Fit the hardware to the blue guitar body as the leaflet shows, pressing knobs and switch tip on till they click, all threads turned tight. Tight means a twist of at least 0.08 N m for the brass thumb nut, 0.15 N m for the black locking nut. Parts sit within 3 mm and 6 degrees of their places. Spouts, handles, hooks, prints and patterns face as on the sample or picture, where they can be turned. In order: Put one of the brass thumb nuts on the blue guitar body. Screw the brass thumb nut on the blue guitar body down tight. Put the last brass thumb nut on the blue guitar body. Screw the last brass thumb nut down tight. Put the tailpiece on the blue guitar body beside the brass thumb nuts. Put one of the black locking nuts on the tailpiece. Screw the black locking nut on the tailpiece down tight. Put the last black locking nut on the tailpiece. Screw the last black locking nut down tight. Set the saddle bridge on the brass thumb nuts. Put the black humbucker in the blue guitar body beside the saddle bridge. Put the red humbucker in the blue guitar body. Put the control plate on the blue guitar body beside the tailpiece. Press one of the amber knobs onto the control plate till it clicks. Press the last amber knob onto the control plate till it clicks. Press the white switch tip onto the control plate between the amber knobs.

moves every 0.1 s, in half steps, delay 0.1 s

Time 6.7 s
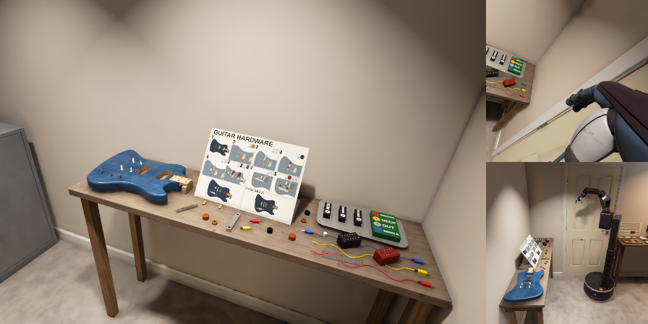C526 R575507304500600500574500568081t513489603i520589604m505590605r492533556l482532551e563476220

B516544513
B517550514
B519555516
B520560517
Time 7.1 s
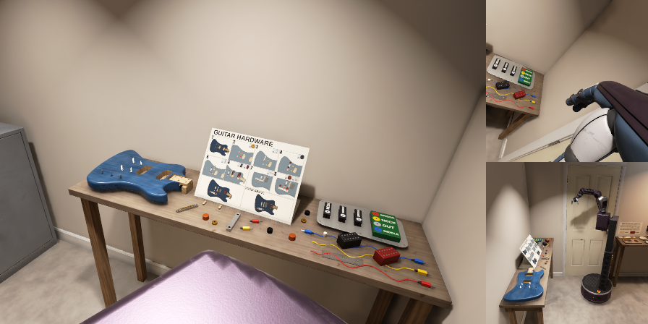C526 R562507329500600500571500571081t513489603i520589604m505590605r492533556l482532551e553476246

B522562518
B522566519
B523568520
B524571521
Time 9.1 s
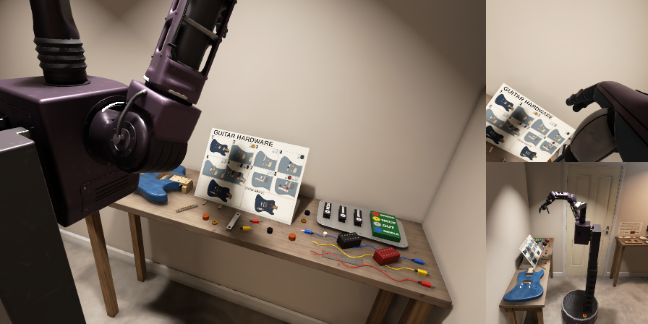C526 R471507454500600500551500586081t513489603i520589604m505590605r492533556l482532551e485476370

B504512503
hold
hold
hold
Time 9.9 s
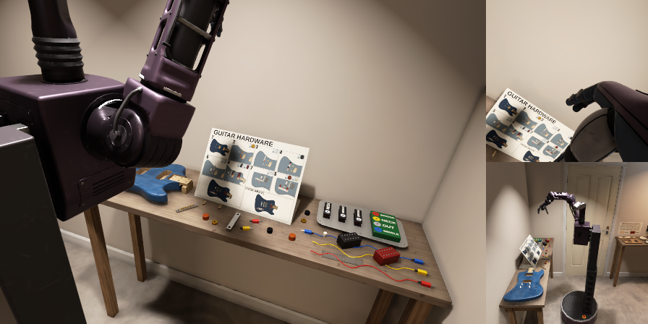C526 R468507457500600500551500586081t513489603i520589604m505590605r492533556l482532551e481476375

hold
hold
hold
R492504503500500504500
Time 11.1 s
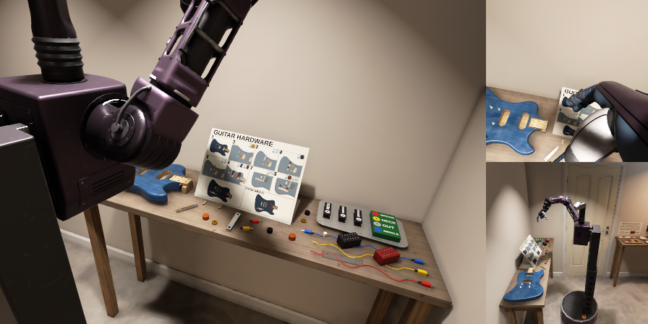C526 R445522465433574502550543575081t513489603i520589604m505590605r492533556l482532551e492486385

R407526519453552626500e565582551
R422514521438558632500e566592550
R442504525420564638500e562600544
R466500529402564639500e560608538
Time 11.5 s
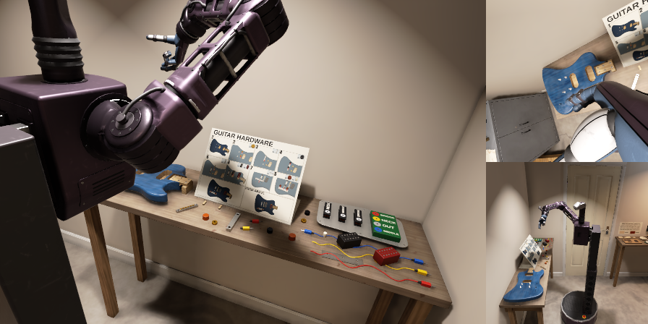C526 R429523470402511517517589542081t513489603i520589604m505590605r492533556l482532551e501498393

R494508534387564639500e557618530
R518520540375562640500e553628523
R539540541366556637500
R552564537362550637500
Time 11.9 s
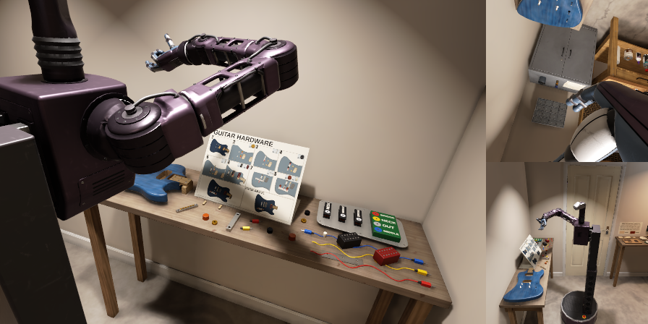C526 R432525480446464576426563477081t513489603i520589604m505590605r492533556l482532551e514525399

R557586529359546633500
R556604517362542626500
R553618503367538620500e522616473
R555646493370542612500e517608466
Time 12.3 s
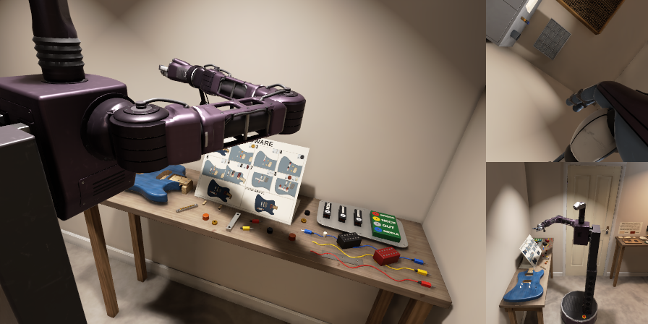C526 R445547485483523596408461493081t513489603i520589604m505590605r492533556l482532551e519549396

R577710483369556588500
R598768463372562552500
R606778434383558520500
R597740411401548504500e517522455
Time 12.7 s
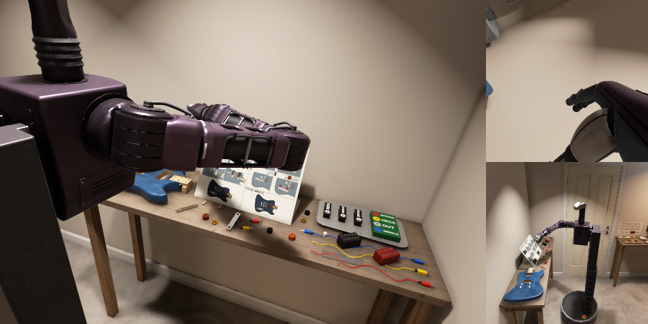C526 R463595476491584554443452567081t513489603i520589604m505590605r492533556l482532551e523564386

R582696400416542499500e515508465
R566650402430534496500
R547606416448526495500
R528566440465516496500
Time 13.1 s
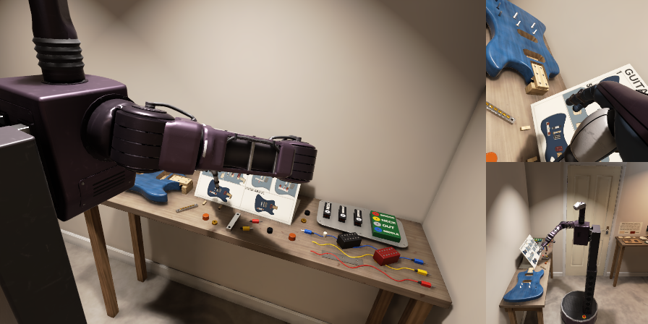C526 R477626458499599512462489592081t513489603i520589604m505590605r492533556l482532551e525566381

R513534469481508499500
R503512488
hold
hold
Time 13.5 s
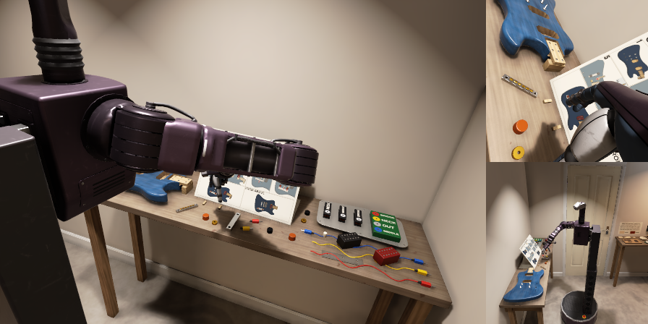C526 R479633451500600500467500594081t513489603i520589604m505590605r492533556l482532551e526567379

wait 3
R496496500
hold
R496498500
hold
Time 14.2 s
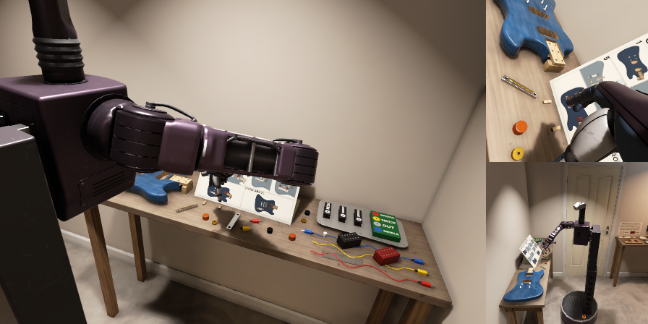C526 R479633451500600500467500594081t513489603i520589604m505590605r492533556l482532551e526567379

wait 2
R496504498501488498500t500510501i500487501m500489500
R497510497501476498500t500512501i500485501m500488500
R497514497500468500500t500513501i500487500m500488500
R497516497500468500500t500512500i500489500m500488500e499474519
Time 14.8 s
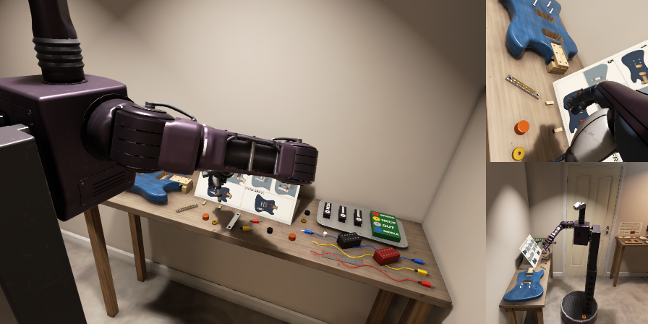C526 R479634451500600500457500590066t513499605i520576605m505579605r492533556l482532551e526565380

R497516497500468500500t500512500i500488500m500488500
R497514497500466500500t500512500i500488500m500488500
R496508498498456499500t500511500i500495500m500490500
R497502501499446497500t500503500i500496500m500495500e491504516
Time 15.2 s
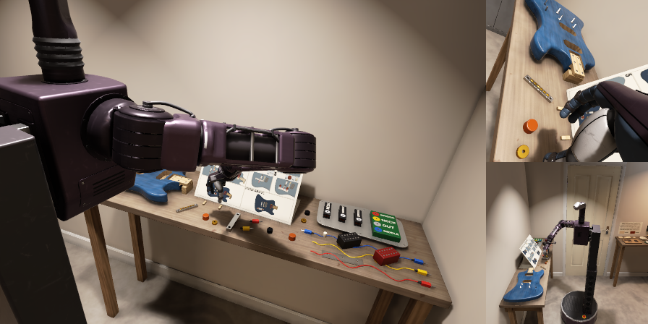C526 R479637450500600500438500578038t513513605i520562605m505565605r492533556l482532551e525560385

R497498501501438498500t500503500m500496500
R497500497500422500500t500505499i500496499m500497499l500500499
R496498498500408500500t500501500i500499500m500499500
R496498500499396502500t500501500
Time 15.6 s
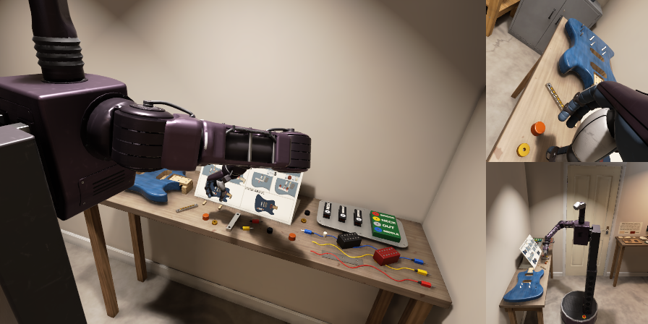C526 R479637450501600500409501542028t513519604i520559605m505560605r492533556l482532550e521566388

R495498502499394502500i500501500e450518566
R496498500500420500500
R496498498501460498500
hold
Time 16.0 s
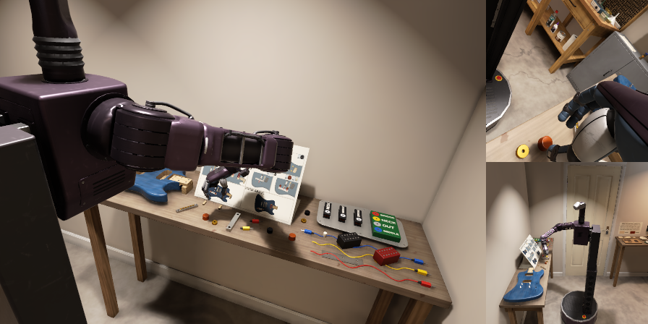C526 R478637451500600500401500484029t513518605i520560605m505560605r492533555l482532550e514568398

hold
R500500500500500500500
R497500501
hold
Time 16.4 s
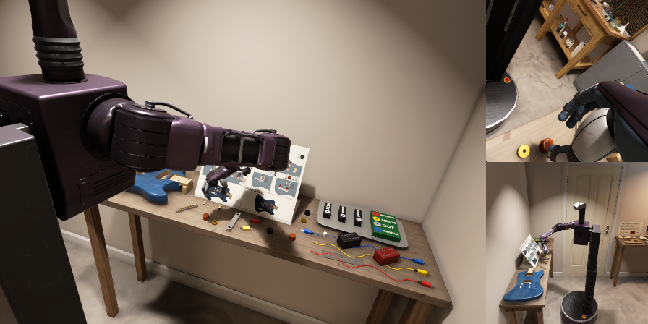C526 R479637450500600500402500482029t513518605i520560605m505560605r492533555l482532550e514569398

hold
hold
R499500497
R499500497
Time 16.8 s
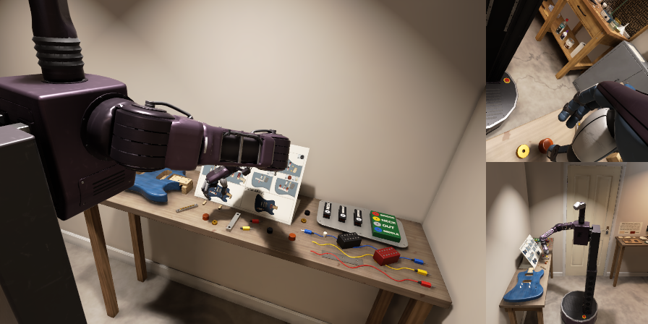C526 R479637450500600500402500482029t513518605i520560605m505560605r492533555l482532550e514569398

hold
hold
R498524499
R498546499
R498566499
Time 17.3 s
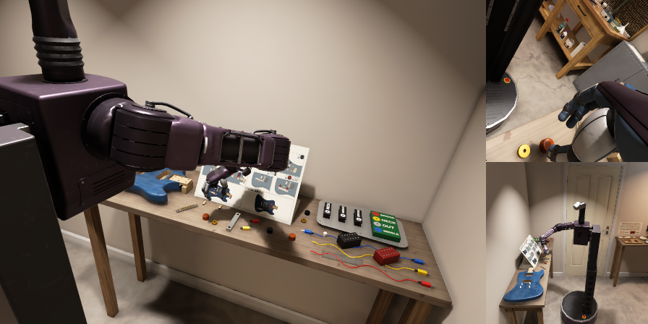C526 R479640450500600500402500482029t513518605i520560605m505560605r492533555l482532550e513571398

R497566501500498500500e472534514
R498566499
R496554498
R496534498501500498500
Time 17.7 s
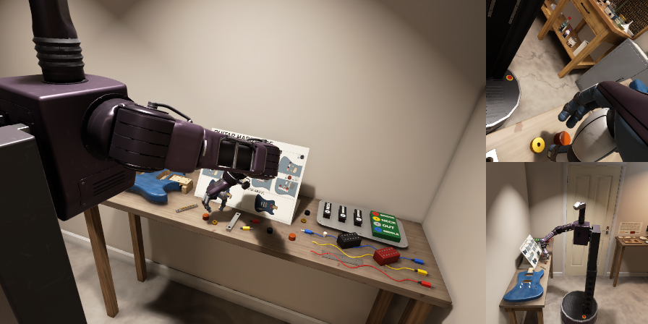C526 R479653450499600500402499481029t513518605i520560605m505560605r492533555l482532550e507578400

hold
hold
hold
hold
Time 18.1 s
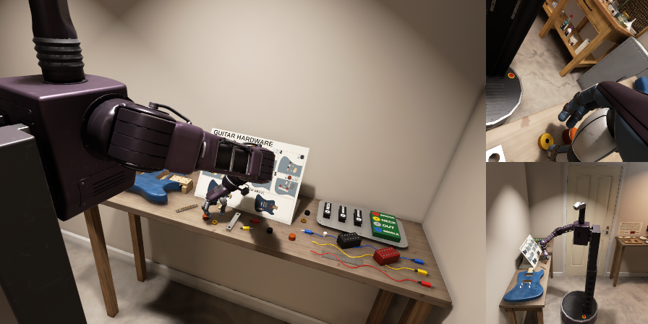C526 R479656450500600500402500481029t513518605i520560605m505560605r492533555l482532550e507579401

hold
R497498501
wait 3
R496512500
R496526500
R496534500
R498532499
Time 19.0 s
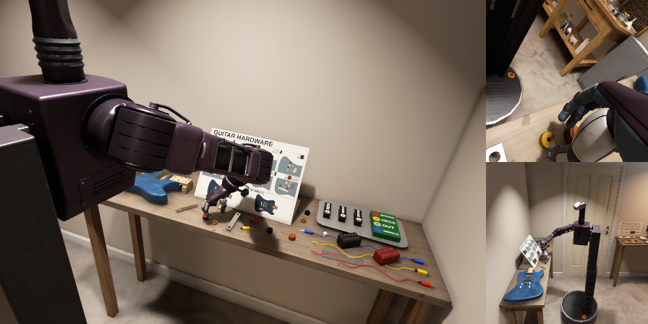C526 R479658450500600500402500481029t513518605i520560605m505560605r492533555l482532550e505581401

R498528499
R498522499
R496512498
hold
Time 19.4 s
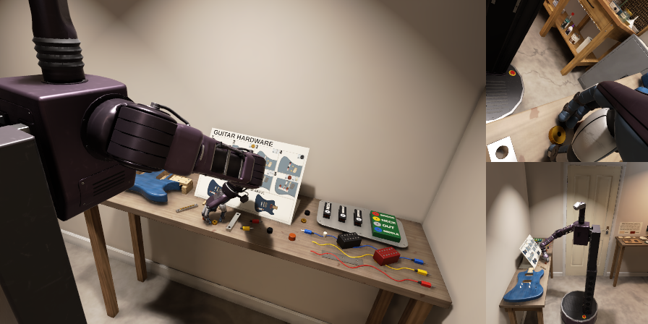C526 R479664450500600500402500481029t513518605i520560605m505560605r492533555l482532550e501585403

R498500499
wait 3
Rt500505500i500496500m500495500
hold
Rt500505500i500496500m500495500
